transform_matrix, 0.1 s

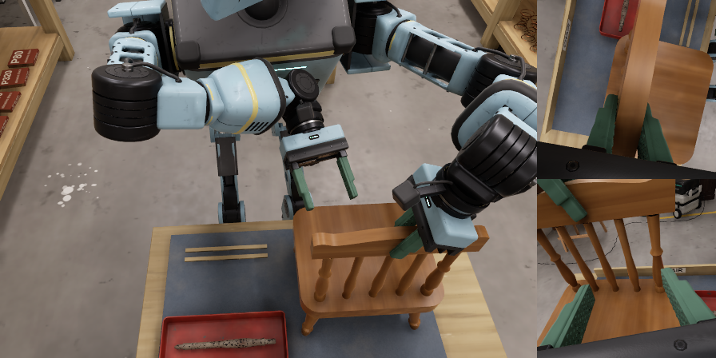R 477 68 327, 92 14 -36, 15 -99 0, 70. L 601 136 368, -3 -34 -94, -99 10 0, 20. Base. Camera 872 -94 921, -60 8 -79, 15 99 -1
right matrix: 0.351 0.154 0.923 0.477 0.054 -0.988 0.144 0.068 0.935 -0.001 -0.356 0.327; gripper: 0.070
left matrix: -0.097 -0.995 -0.035 0.601 -0.934 0.103 -0.343 0.136 0.345 -0.001 -0.939 0.368; gripper: 0.020
base: 0.000 0.000 0.000

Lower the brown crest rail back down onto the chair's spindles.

right matrix: 0.353 0.156 0.923 0.477 0.055 -0.988 0.147 0.068 0.934 -0.001 -0.357 0.327
left matrix: -0.097 -0.995 -0.035 0.601 -0.933 0.103 -0.343 0.136 0.345 0.000 -0.939 0.364; gripper: 0.000
